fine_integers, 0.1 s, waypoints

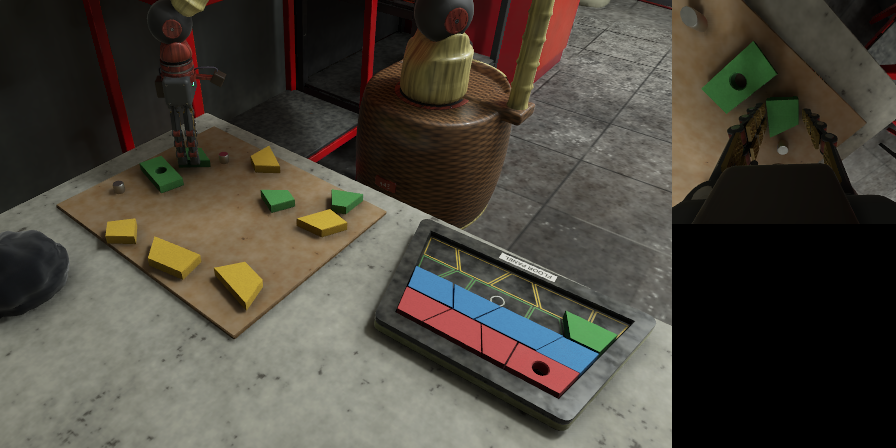R 529 -307 45, 0 0 -100, -72 -69 0, 60. Base. Camera 1138 609 709, -60 -49 -64, -65 76 2
52919,-30663,4521,28885,-12283,57,5957,0,0,0

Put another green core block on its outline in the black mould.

52846,-30594,3932,28887,-12269,93,6056,-15,10,0
